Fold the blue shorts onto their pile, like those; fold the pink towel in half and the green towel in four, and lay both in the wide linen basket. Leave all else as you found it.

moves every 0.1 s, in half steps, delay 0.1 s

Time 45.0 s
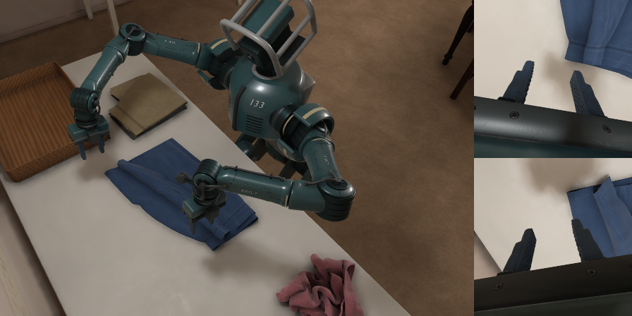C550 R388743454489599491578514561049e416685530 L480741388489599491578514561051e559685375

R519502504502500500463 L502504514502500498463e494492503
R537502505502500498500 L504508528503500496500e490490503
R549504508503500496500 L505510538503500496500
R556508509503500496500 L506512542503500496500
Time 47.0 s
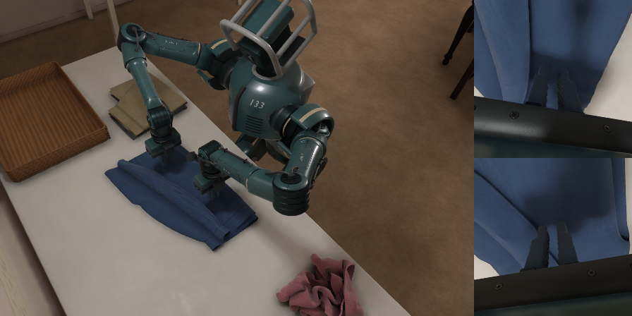C550 R444766464500600500579500562012e417684529 L486767430500600499579500562014e534687379

R487530490 L488524489e492508499
R478510483 L482510484e496502501
R473500479 L475500481e498502500
R473500479 L475502479e496504501
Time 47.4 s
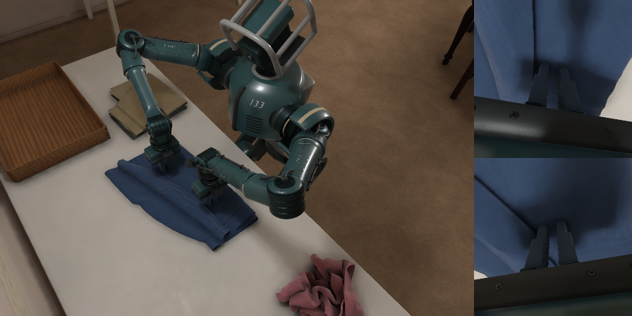C550 R442773462500600500579500562012e416688526 L484772428500600500579500562014e532689378

R471500478 L473500477
R469500476 L473500477
R468500474 L471500476
R466498472 L469500476
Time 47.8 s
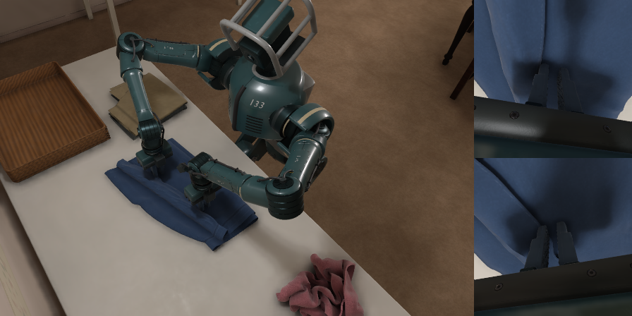C550 R435773457500600500579500561012e416690523 L477772423500600500579500562014e531690378

R464498473 L469498476
R464498473e504500483 L466498474
R464498473 L466498472
R464496471 L466498472
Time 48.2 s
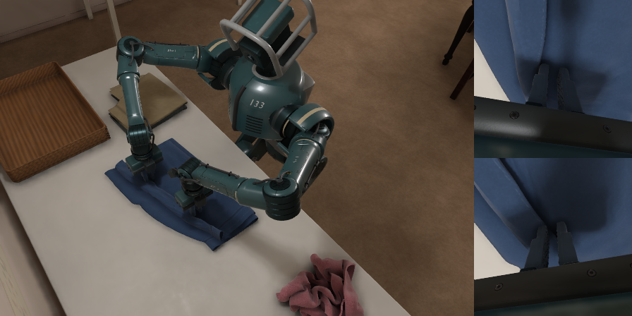C550 R427772451500600500579500562012e416691520 L470772418500600500579500562014e529692379

R464498471 L466498472
R462498469 L466498472e487500506
R460498469 L464496473e483500508
R462496469 L464496473500500500500e485504506
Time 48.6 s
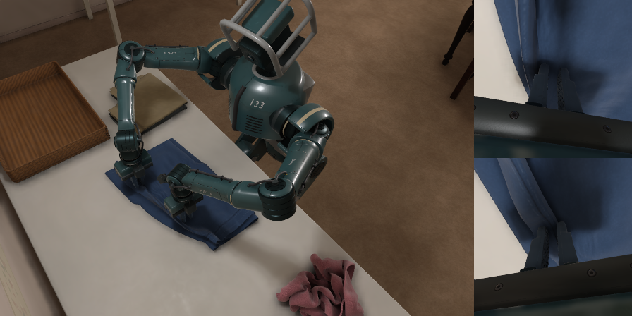C550 R419772444500600500579500561013e417693515 L463771412500600500579500562014e526693380

R462494471 L466496472e485506506
R464494471 L468494472
R464492473 L466490474
R466488474 L466486474
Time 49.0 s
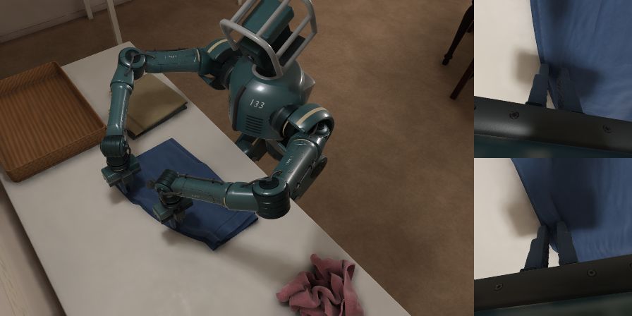C550 R412771439500600500579499562012e418695511 L457770407500600500579500562014e524694381

R471480478 L473482479
R477476481 L480478485
R484470488 L488472489
R493468493 L493470495
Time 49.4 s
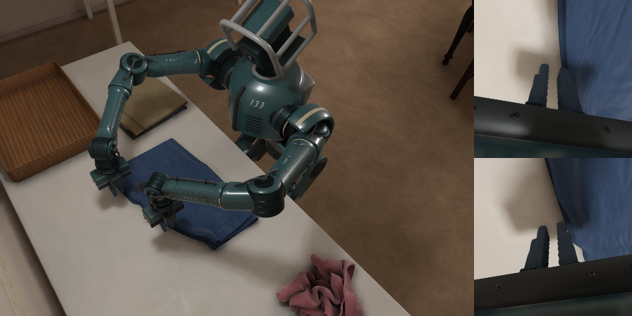C550 R406767434500600500579500562012e420696506 L450766402500600500579500562014e521694383

R496464497 L496468497
R498462498 L498466498e504482503
R498462500 L498464498e503478506
R500466500 L500466498
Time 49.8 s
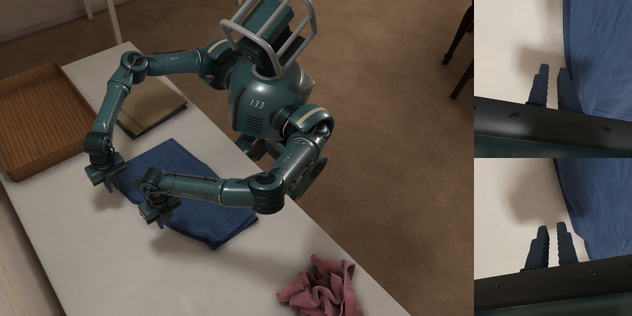C550 R405759433500600500579500562012e421693506 L450759401500600500579500562014e521690383

R500478500 L500480500
hold
hold
hold
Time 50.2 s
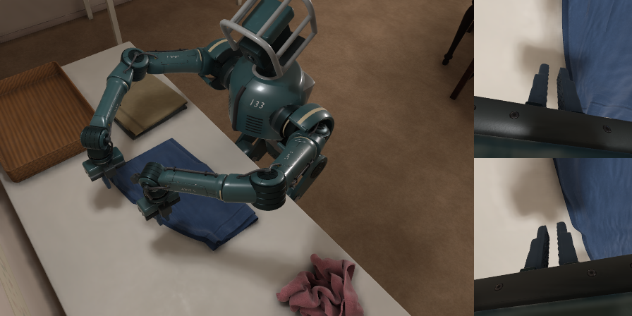C550 R405755433500600500579500562012e421691506 L449755401500600500579500562014e521689384

R502498500500488500540 L511496507500492500540
R504494499500478500540 L522494515500486500540
R506492499500472500540 L529492520500482500540
R506490499500470500540 L529492522502480500540
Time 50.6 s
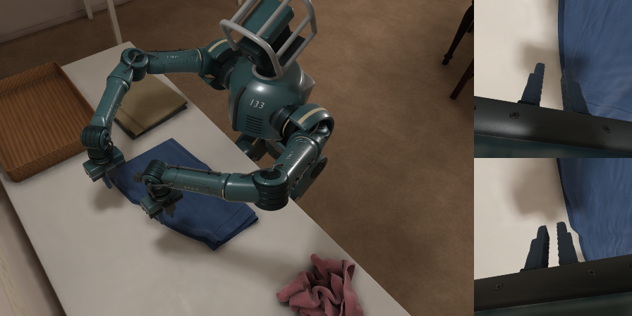C550 R405754433500600500572500569012e421691506 L452754403500600499574500567029e523688383

R508490499500468500540 L531490524502478500540
R510490497500466500540 L532490526500478500540e520480497
R510492497500462500540 L532490528500476500540e520478499
R512494498500460502540 L534490530500474500535
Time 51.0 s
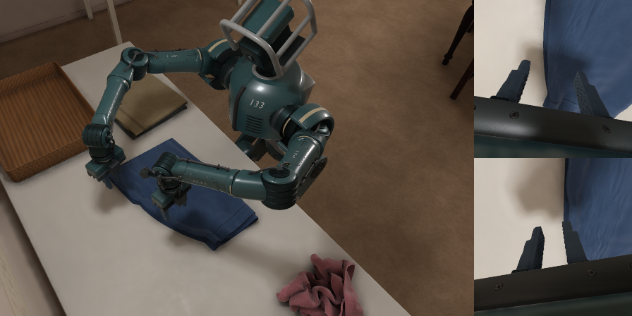C550 R407752432500600500553500585030e421691506 L459752408500600500563500578065e528685382

R514496498500460502540 L535492534500472500500
R516496496500462500540 L533492536500472500500
R518500496500466500540 L531494536502470500500
R520500495500468500533 L531496536502470498500
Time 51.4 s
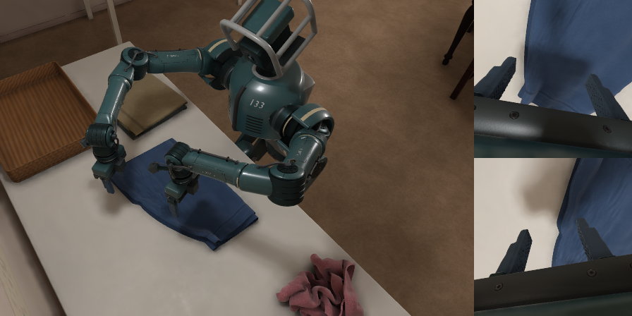C550 R410751432500600500527500596066e421691506 L466751416499600500545501589095e532681382

R524500495500468500500e503494496 L531496538500468498500e507478507
R526500495502468500500 L530498540500468500500e505476509
R529500492502468500500 L530500544500466500500e501478510
R531500490500468500500 L528502545502464500500e499482510
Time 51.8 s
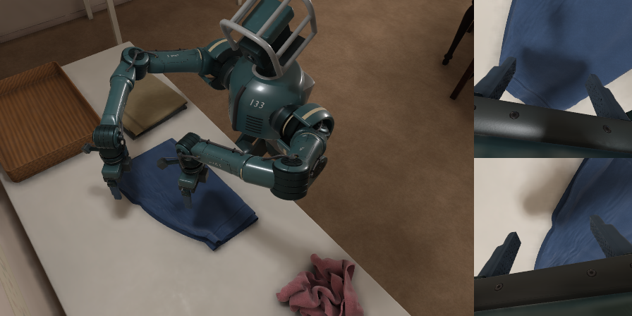C550 R416751430500600500500500600095e422690505 L474750425500600500520500598095e533676383

R531502492500468500500 L526500547502462500500
R531500492500470500500 L526500547500464500500
R533500492500470500500 L525502549500464500500
R531500492500470500500 L521504550502464500500
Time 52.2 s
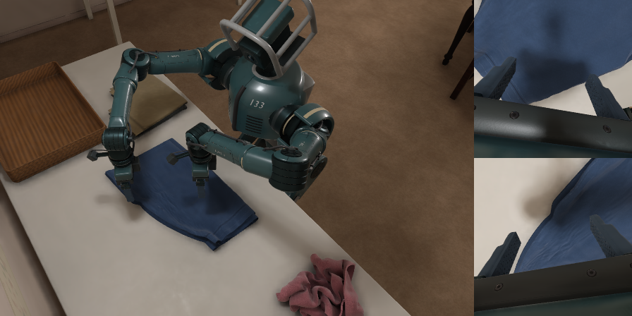C550 R423752429500600500478500597095e423690503 L480751435500600499493500600095e532672387

R529500492500470500500 L514502547502464500500
R529500492500472500500 L510502545500466500500e478476529
R529502492500474500500 L504502542500468500500e476476531
R527506494500478500500 L499504538502470500500e474482530
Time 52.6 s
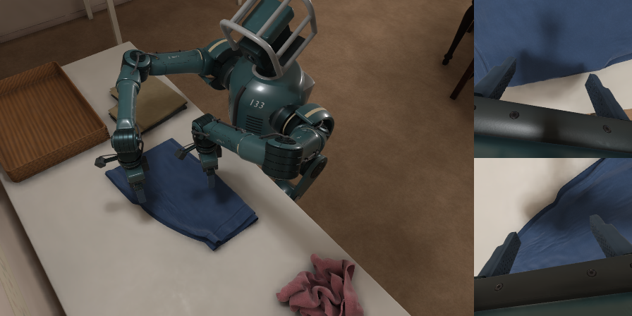C550 R428752427500600500460500592095e424690502 L482751443500600500471500596095e529669391

R526508495500480500500 L493506535502472500500
R526510495500482500500 L490508534500472500500
R526510495500484500500 L490510532500474500500
R524510495500484500500 L490512532502476500500
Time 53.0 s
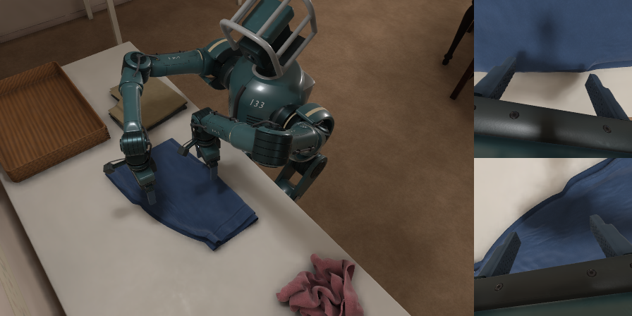C550 R434753426500600500447500585095e424691500 L481753451500600499451500587095e523665397

R519510493500486500500 L490514528502478500500
R518510496500488500500 L491512525500482500500
R512506498500492500500 L494508515500488500500
hold
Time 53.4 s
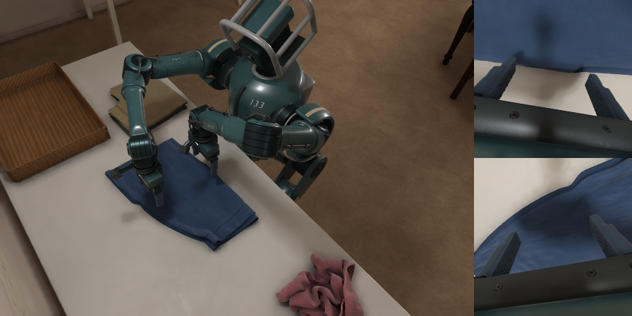C550 R438755425500600500438500579095e425692498 L479755456500600500438500579095e516664403

L500500500
hold
R500502500 L500502500
R500516500 L498516498
R502534502 L498532498
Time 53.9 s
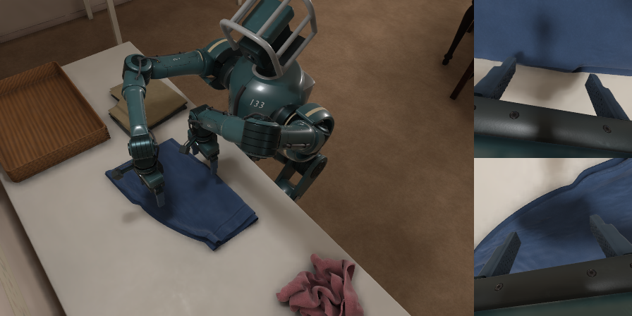C550 R438756425500600500438500579095e425692498 L478756456500600500438500579095e516665403

R503546504 L496542497e481512509
R502548502 L496546497
R504546501 L496546499
R504544501 L498544498
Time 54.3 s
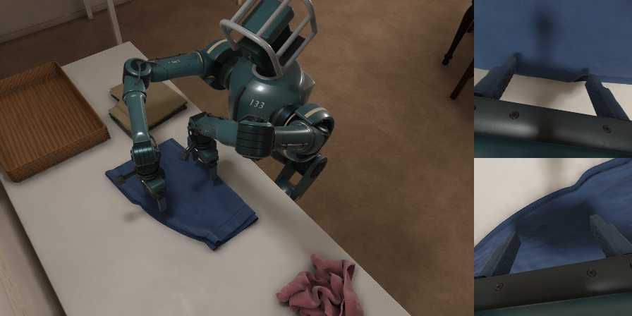C550 R439764425500600500438500579095e424696498 L478764456500600500438500579095e513667404

R503538504 L497536496
R503532504 L498530498
R502522502 L498522498
R502518500 L498518498
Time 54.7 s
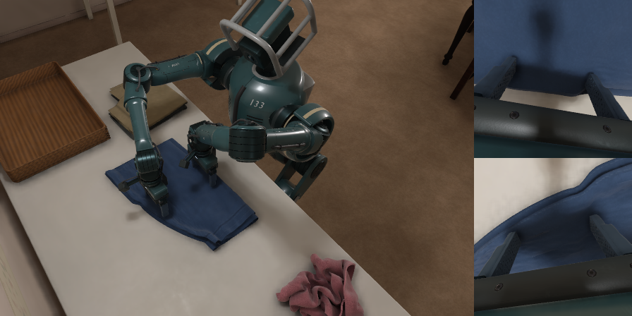C550 R439772426500600500438500579095e424700498 L477771455500600500438500579095e509671405

R500512500e502498498 L500512498
R500508500 L500508500
R500504500 L500504500
hold
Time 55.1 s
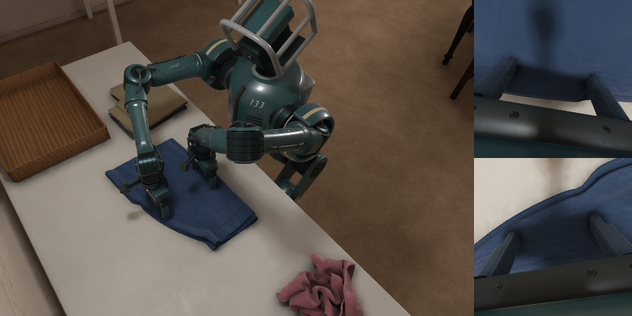C550 R440775426500600500438500579095e424701497 L477774455500600500438500579095e507672405

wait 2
R500504500 L500506500
R500506500500500500493 L500508500500500500493
R500508500
hold
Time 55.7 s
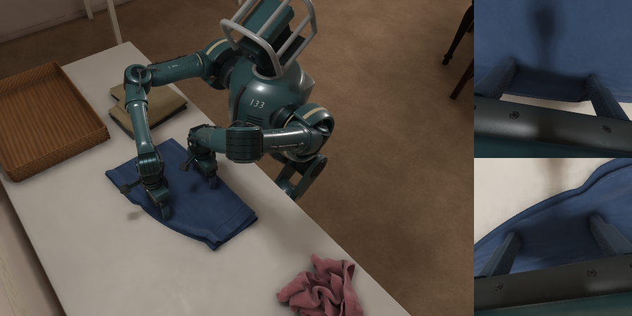C550 R440775426500600500438500579092e424701497 L477774455500600500438500579091e507673405

hold
R500506500502500498493 L500506500500500500493
hold
hold
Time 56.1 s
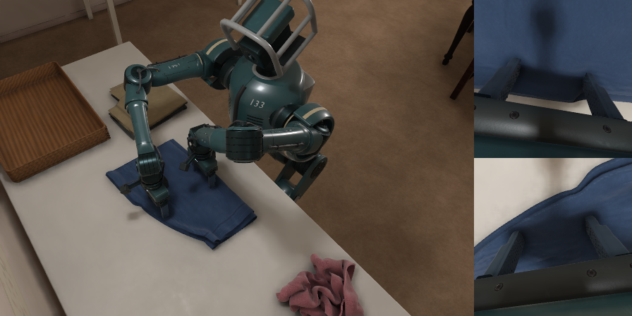C550 R440775426500600500438500579081e424701497 L477774455500600499438501578082e507673405

hold
R500506502500500500494 L500506500502500500494
hold
hold
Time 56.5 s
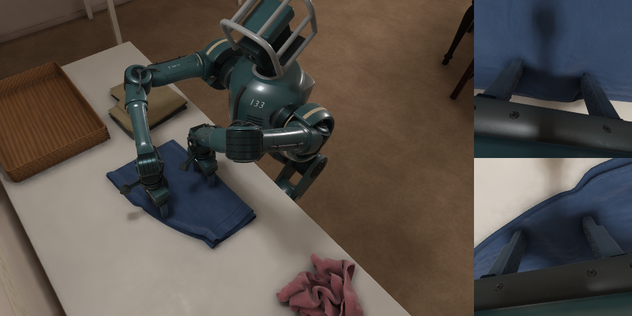C550 R440775426500600500438500579076e424701497 L477774455500600500438500578076e507673405

R498506500
R498506500500500500493 L500508500500500500493
hold
hold
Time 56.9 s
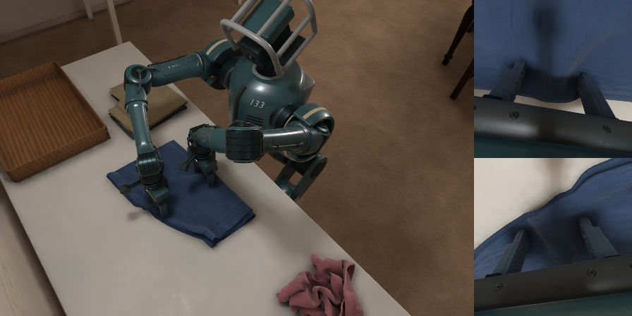C550 R440775426500600500438500579069e424701497 L477774455500600499438501578070e507673405

hold
R500508500500500500494 L500506500502502500493
hold
L500508500500500500500
hold
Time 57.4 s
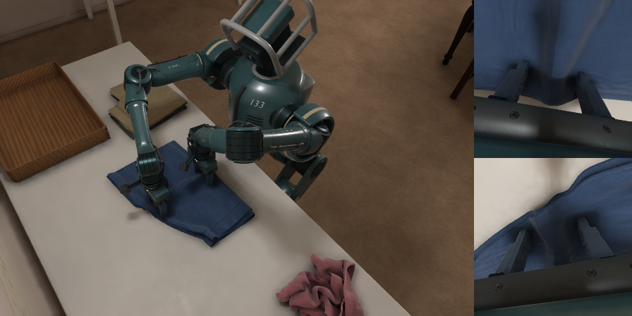C550 R440775426500600499438500579063e424701497 L477774455500600500439500579063e507673405

R500508500502500500493 L500508500500500500493
hold
hold
hold
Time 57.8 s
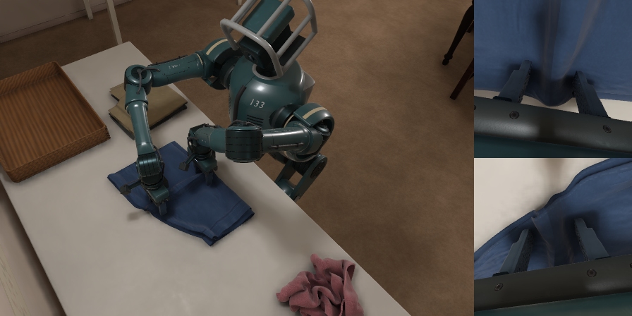C550 R440775426500600500438500579056e424701497 L477774455500600499438501579057e507673405

R498508502500500500493 L502508500502500500494
hold
hold
hold
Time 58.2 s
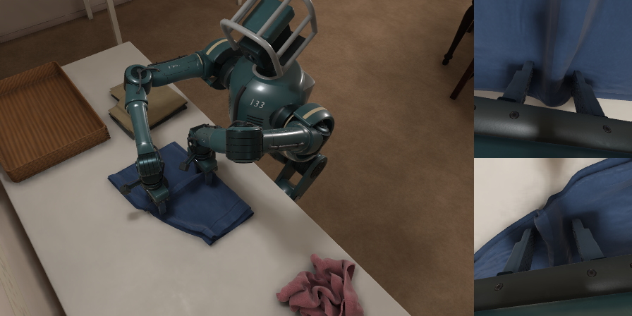C550 R440775426500600500438500579050e424701497 L477774455500600500438500579051e507673405

R498508500500500500494 L500508500500500500493
hold
hold
hold
R500508502502500500493 L502508500502500500493
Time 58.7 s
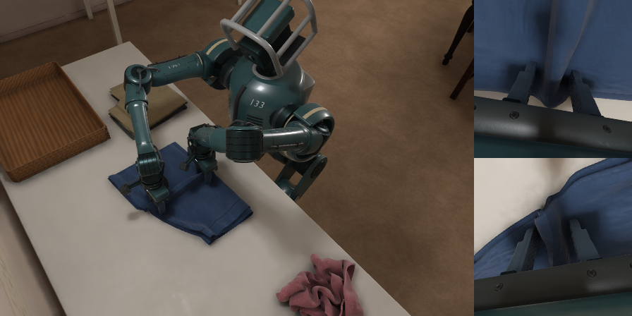C550 R440775426500600499438500579044e424701497 L477774455500600499438500579044e507673405

hold
hold
hold
R498508500500500500493 L500508500500500500493
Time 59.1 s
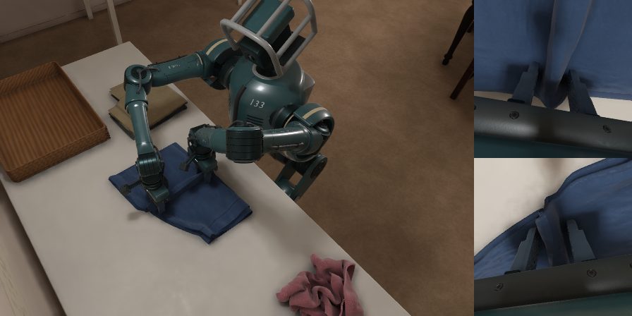C550 R440775426500600500438500579037e424701497 L477774455500600500438500579038e507673405

hold
hold
hold
R498508500500500500494 L502508500500500498493
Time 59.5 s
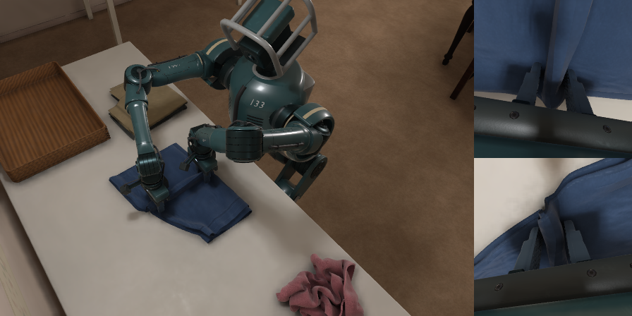C550 R440775426500600500438500579031e424701497 L477774455499600500438500579032e507673405

hold
hold
L502510498502500500500
R498510502502500500493 L502510498502500500493
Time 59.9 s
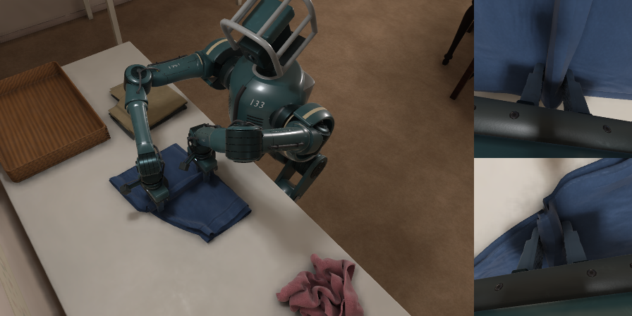C550 R440775426500600499438500578025e424701497 L477774455500600500438500579026e507673405

hold
R500510500 L502510500
hold
R500510500500502498492 L502510500500500498492
hold
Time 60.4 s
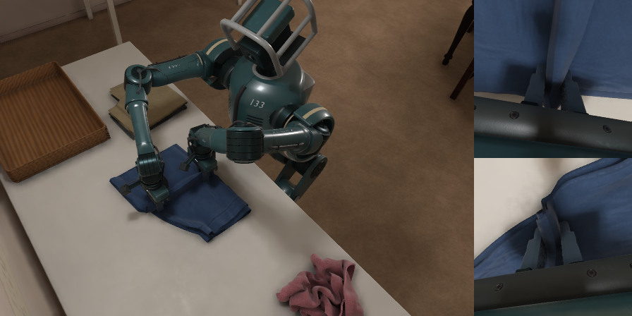C550 R440775426499600500438500578019e424701497 L477774455500600500438500579020e507673405

R498510502500500500500
hold
R498510500500500500493 L502512500500500500493
R500510500502500500493 L502512500500500500493
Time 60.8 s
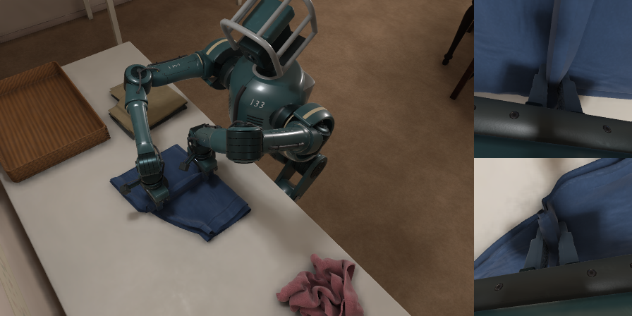C550 R440775426500600500438500579014e424701497 L477774455500600500438500578014e507673405

R500514502502500500495 L504512497500500498495
R500514500500500498495 L503512496500500498495
R500514500500500498495
R500514500
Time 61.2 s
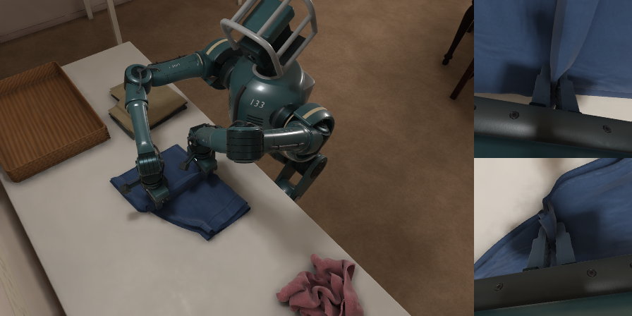C550 R440775426500600500438500579009e424701497 L476774456499600501438499578008e507673405

hold
hold
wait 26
R500496500 L503496496
R500478500 L503478496
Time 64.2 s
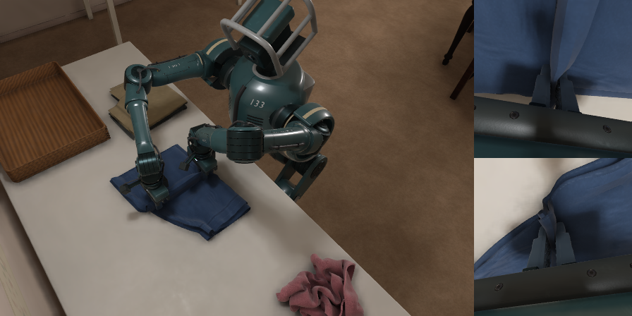C550 R440774426500600500438500579008e424700497 L477773455499600500438499578008e508672405

R500462500 L502464498e518478500
R500448500 L502454502
R500444500 L502448500
R500446498 L500446500
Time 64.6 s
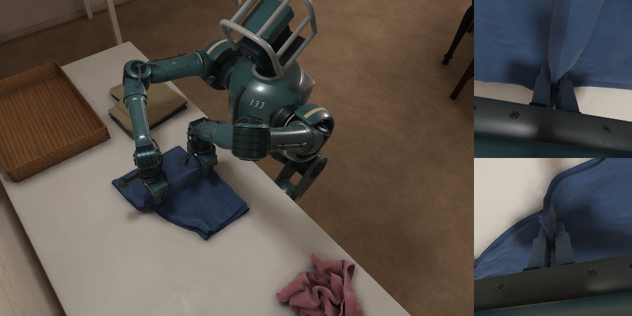C550 R440766426500600500438500579008e424697498 L477766455500600500438500578008e511669404

R498442498 L498442498
R498440498 L496440499
R496436497 L496436497
R496436497 L496436497e528478498
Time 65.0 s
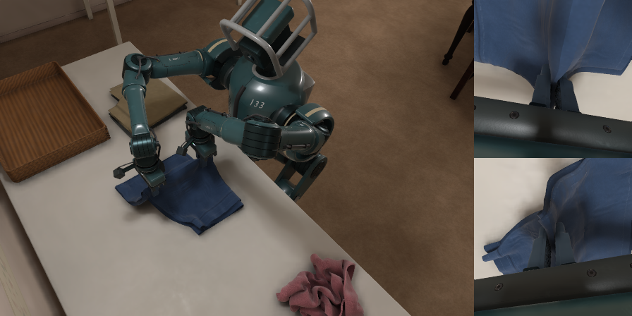C550 R439752426500600500438500579008e425690499 L476752455500600500438500579008e518664402

R494434497500502500500 L495434495500502500500e528478500
R494434497 L495434495500504498500e526482499
R493434495500504500500 L495432493500504500500
R491434495500504500500 L495432491500504500500
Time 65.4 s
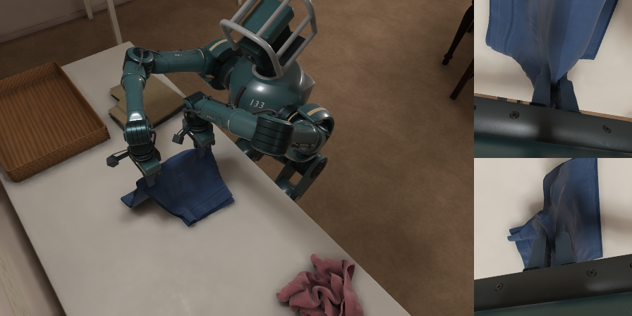C550 R437737425500600500440500580008e428684499 L475737454500600500440500580008e524660401

R490438497500508500500 L496438488500506500500
R488442500498510500500 L496444488500510500500
R486448500498514500500e512472502 L498448486500514500500
R484450504500518500500 L498450482500518500500
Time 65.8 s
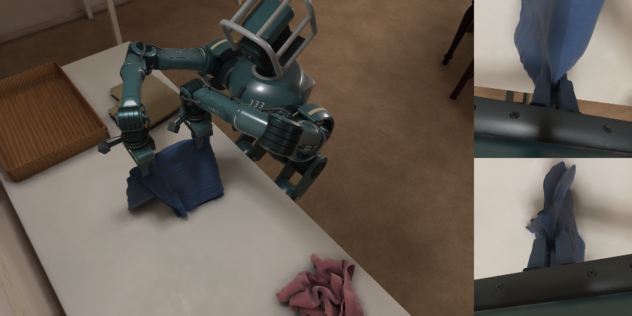C550 R435725425500600500445500584008e430679499 L474725451500600500445500584008e528659400

R483454506500520500500 L499456478500520498500
R481460509500520500500 L499460476500520498500e515498494
R481466511500522500500 L499466474498522500500
R481470511500524500500 L499470474498524500500
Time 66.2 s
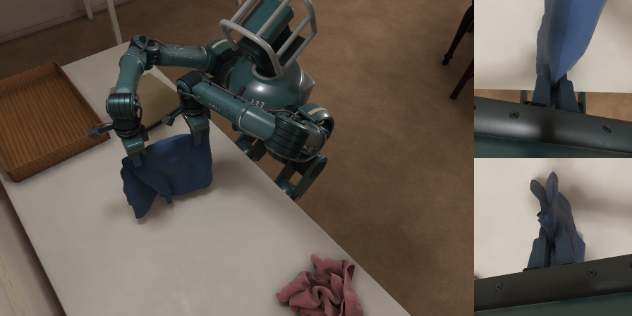C550 R431716426500600500458500591008e432675500 L474716446500600500458500591008e532659398

R481472511500526500500 L498474472500526500500
R481476513500528500500 L496476470500528500500
R482478515500528500500 L496478468500528500500
R484480514498528500500 L496480468500528500500
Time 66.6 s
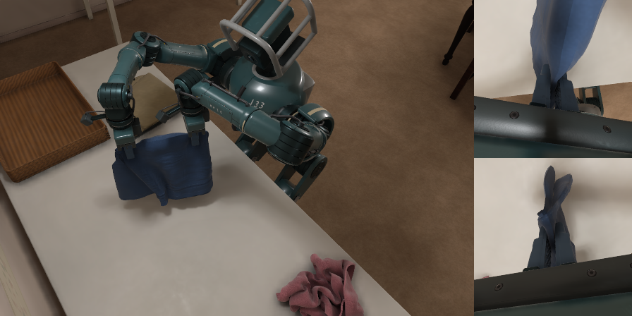C550 R427711429500600500476500597008e432673502 L473711440500600500477500597008e533661395

R486482514498530500500 L496484468500528500500
R488486516500530500500 L494486469498528500500
R490488517500528500500 L492488469498528500500
R494488517500528500500 L492490469500528500500
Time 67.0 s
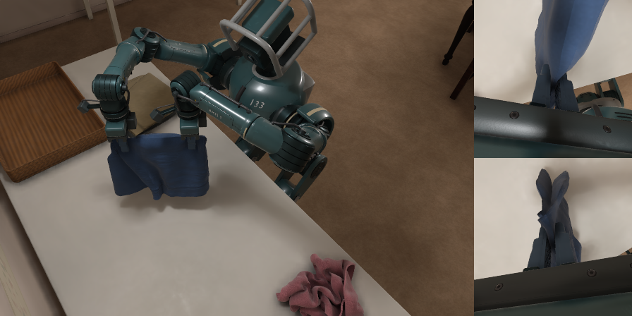C550 R425708432500600500497500600008e432671505 L472708433500600500497500600008e533664392

R494490517500528500500 L490492469500530500500e501508492
R494492517500528500500 L490490469500530500500
R496492517500528498500 L488492471498528500500
R496492515500528498500 L488494471500526500500
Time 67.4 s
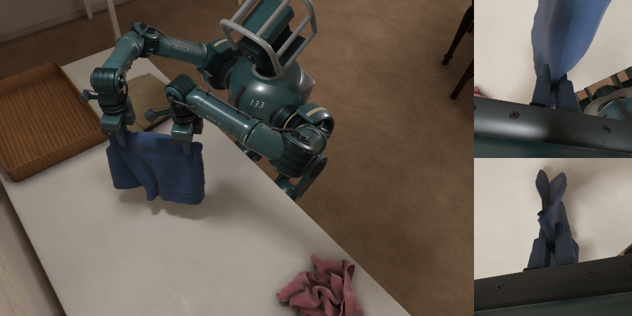C550 R423706435500600500515500599008e431670507 L470706428500600500516500599008e534665391

R496494515500528500500 L486494474500526500500
R496494513500526500500 L488494473500526500500
R496496513500526500500e502488514 L487496476498526500500
R498498512500526500500 L487498476500526500500
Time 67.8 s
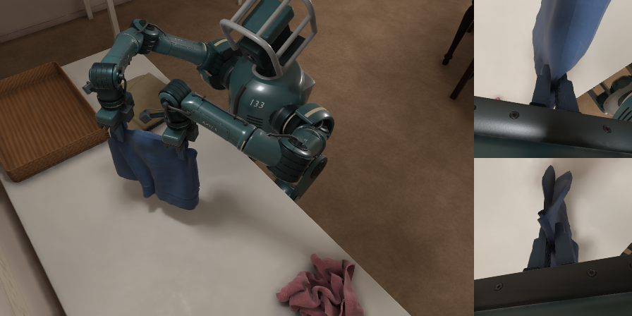C550 R423705438500600500534500594008e430669510 L467705422500600500534500594008e532668389

R500498512500524500500 L487498480500524500500
R500496512500524500500 L487498480500522500500
R502498512500522500500 L485498480498522500500
R504498512500522500500 L485500480500522500500
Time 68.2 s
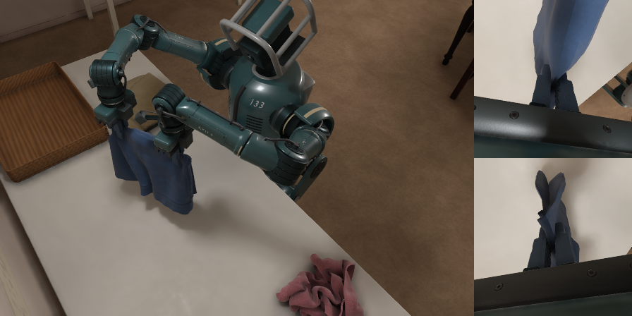C550 R423704441500600500551500586007e430667514 L464704417500600500551500586008e530671388

R503498510500522500500 L485500482500522500500
R505498509500520500500 L488500483500522500500
R507498509500520500500 L488498483498520500500
R507498509500518500500 L488498485500518500500
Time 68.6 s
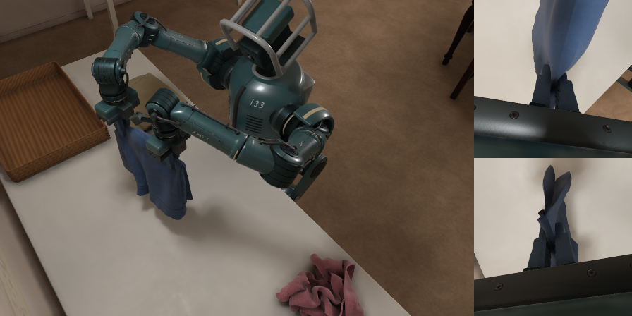C550 R424704443500600500564500577007e430666516 L460704413500600500564500577008e527672388

R505500509500516500500 L488498485500516502500e495498505
R505500507500516500500 L488500487500514502500
L493500493500510500500
R500498502
